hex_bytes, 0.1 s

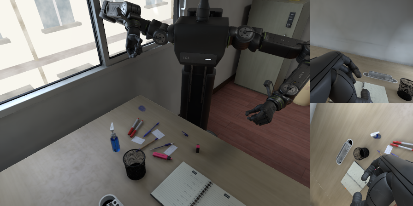R -77 298 762, 48 18 -86, -44 90 -6, 14, tips 14 19 90, 14 57 91, 5 36 62, -8 33 55, -18 33 50. L 337 523 605, -86 52 4, 23 29 93, 15, tips 14 -19 90, 14 -56 91, 6 -36 62, -8 -34 56, -18 -33 50. Camera 774, -2 59 81, 100 4 0

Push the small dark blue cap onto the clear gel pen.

8227EE8078948538F2FFF80B8567DE8167AD7D68007FF7E38017FF7E68008008007F98298307C77D7805FFF80B7AB7DB8178557D58078007EA8007FA7EA800800800
